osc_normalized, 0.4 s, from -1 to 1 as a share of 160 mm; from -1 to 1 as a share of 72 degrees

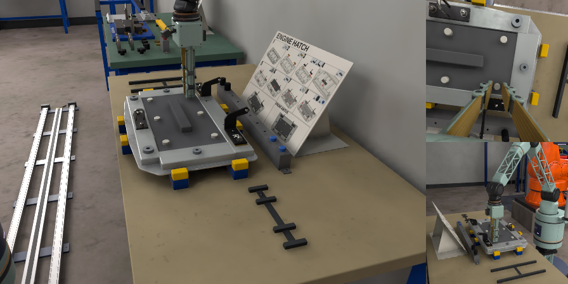R 735 380 86, 0 0 -100, 0 100 0, 29. Camera 468 -841 558, 24 84 -48, 96 -28 0

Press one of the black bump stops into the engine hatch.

[0.019, 0.008, 0.285, 0.000, 0.000, 0.000, 0.59]
